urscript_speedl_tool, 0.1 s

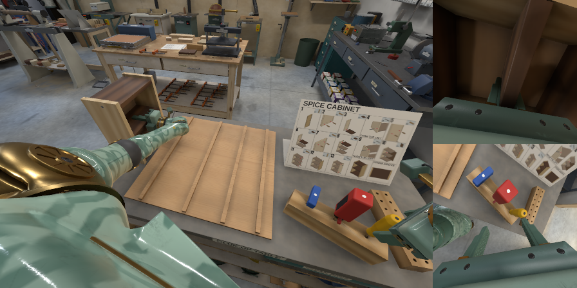R 368 356 119, 24 93 29, 86 -34 39, 70. L -363 454 608, -97 0 23, 0 100 0, 16. Base. Head 39 45. Camera 1474, 0 71 71, 100 0 0

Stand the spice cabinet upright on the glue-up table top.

speedl(in_tool([0.000, 0.000, 0.000, 0.00, 0.00, 0.00]), a=5) # right
rq_move(94) # right
speedl(in_tool([0.004, -0.025, 0.007, -0.05, 0.00, 0.03]), a=5) # left
rq_move(253) # left
set_base([0.000, 0.000, 0.00])
set_head([0.00, 0.00])
